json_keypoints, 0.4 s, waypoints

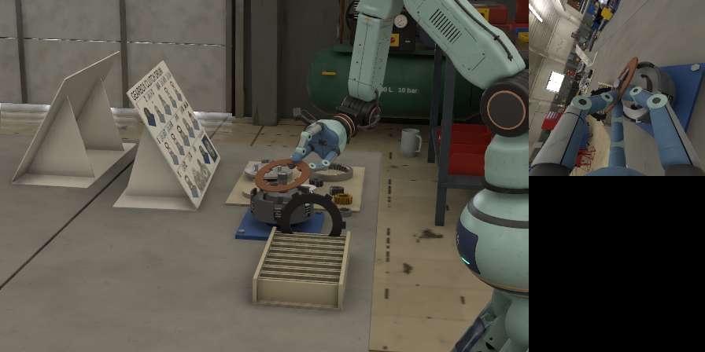R 414 -56 129, 62 74 -26, -17 -21 -96, 7, tips 0 -6 146, 12 8 146, -12 8 147. Base. Camera 548 1740 644, -3 -96 -29, -100 3 1
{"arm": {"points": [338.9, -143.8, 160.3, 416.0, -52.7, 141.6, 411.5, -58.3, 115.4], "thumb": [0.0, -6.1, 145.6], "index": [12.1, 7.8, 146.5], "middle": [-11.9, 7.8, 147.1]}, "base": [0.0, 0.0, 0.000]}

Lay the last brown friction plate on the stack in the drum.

{"arm": {"points": [338.7, -143.4, 157.8, 415.2, -53.1, 135.7, 411.9, -57.3, 116.4], "thumb": [0.0, 6.8, 137.9], "index": [9.0, -2.0, 143.1], "middle": [-9.2, -2.0, 143.9]}, "base": [0.0, -0.1, 0.000]}
